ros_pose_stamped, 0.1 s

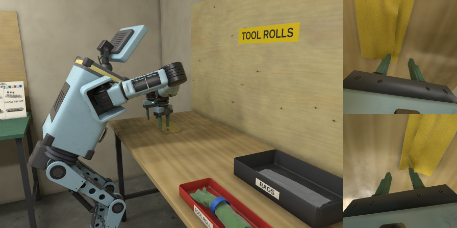R 431 -87 47, 3 2 -100, 95 32 3, 47. L 455 159 41, 1 -1 -100, -99 11 -1, 47. Base. Camera -194 -1521 501, 41 88 -24, 90 -43 -2
right_pose: {position: {x: 0.4310, y: -0.0872, z: 0.0473}, orientation: {x: 0.585, y: 0.811, z: 0.015, w: 0.006}}
right_gripper: {position: 0.0473}
left_pose: {position: {x: 0.4548, y: 0.1586, z: 0.0413}, orientation: {x: -0.666, y: 0.746, z: -0.006, w: 0.001}}
left_gripper: {position: 0.0473}
base: {forward: 0.0000, left: 0.0000, turn_left: 0.000}

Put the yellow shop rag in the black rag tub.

right_pose: {position: {x: 0.4376, y: -0.0807, z: 0.0483}, orientation: {x: 0.640, y: 0.768, z: 0.020, w: 0.010}}
left_pose: {position: {x: 0.4641, y: 0.1594, z: 0.0403}, orientation: {x: -0.666, y: 0.745, z: -0.016, w: 0.002}}
left_gripper: {position: 0.0443}
base: {forward: -0.0001, left: 0.0002, turn_left: 0.000}
